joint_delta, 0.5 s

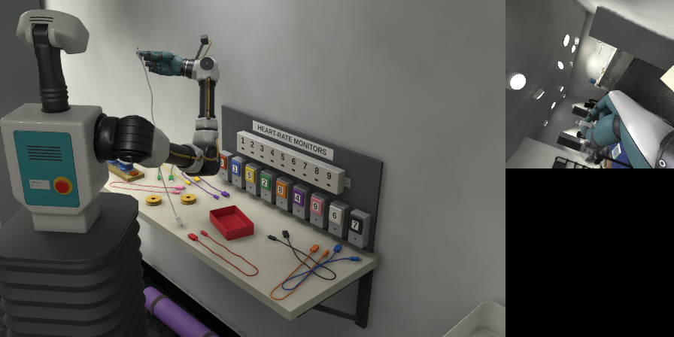R joints 53 22 98 117 -78 72, 475 -85 1450, -59 76 28, 78 63 -7, 1, tips 16 35 124, 16 56 125, 7 45 63, -10 43 56, -22 42 51. Torso joints 445. Base. Camera -1241 -590 1829, 91 8 -41, 9 -100 1

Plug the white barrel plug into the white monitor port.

R476729564636378530499t503526489i505476488m500500500r500500499l500500500 B500500500
